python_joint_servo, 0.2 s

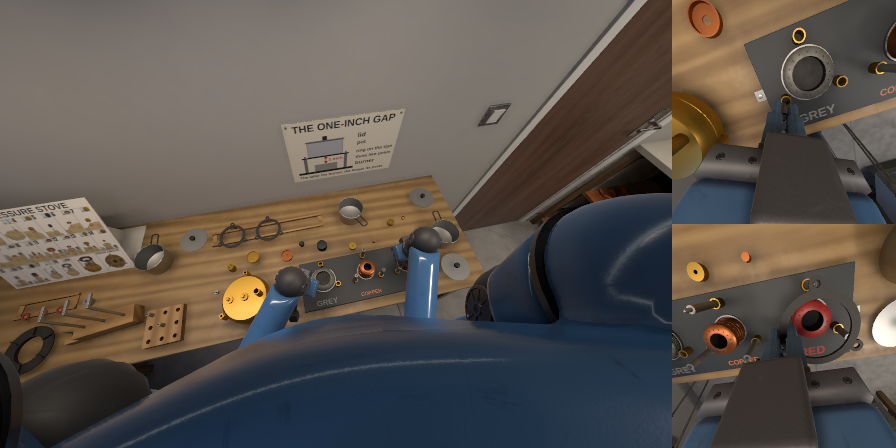R joints 21 -20 128 3 -99 -20, 329 -300 104, 17 -1 -99, -1 -100 1, 12. L joints -40 -18 124 -2 -94 9, 303 38 90, 18 -10 -98, -51 -86 0, 11. Torso joints 830. Base. Camera 96 -15 859, 48 -11 -87, -22 -98 0
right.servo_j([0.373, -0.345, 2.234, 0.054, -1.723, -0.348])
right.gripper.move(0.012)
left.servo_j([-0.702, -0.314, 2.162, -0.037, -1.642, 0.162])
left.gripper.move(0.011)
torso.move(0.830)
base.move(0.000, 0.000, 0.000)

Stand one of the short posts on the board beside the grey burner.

right.servo_j([0.370, -0.348, 2.238, 0.052, -1.723, -0.345])
right.gripper.move(0.000)
left.servo_j([-0.708, -0.304, 2.136, -0.031, -1.638, 0.171])
left.gripper.move(0.000)
